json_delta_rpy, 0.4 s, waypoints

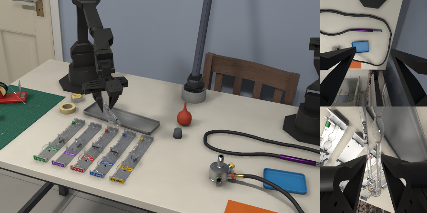R 355 -217 83, 0 1 -100, -72 69 1, 25. L 300 472 321, -3 7 -100, -3 100 7, 66. Camera 1476 369 807, -82 -29 -49, -35 94 4

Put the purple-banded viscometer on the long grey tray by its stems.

{"right": {"position": {"x": -58.1, "y": 19.7, "z": -17.6}, "rotation": {"roll": 0.1, "pitch": -0.6, "yaw": 27.5}, "grip": 0.35}, "left": {"position": {"x": 0.1, "y": 0.1, "z": 0.0}}}
